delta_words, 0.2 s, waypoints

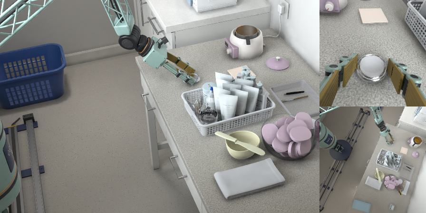R 51 1309 1911, 76 65 1, 2 0 -100, 73. Camera 2098, -4 61 79, 100 7 0

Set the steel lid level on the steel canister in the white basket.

R left 1 up 12 near 2 tipaway 0 close 13
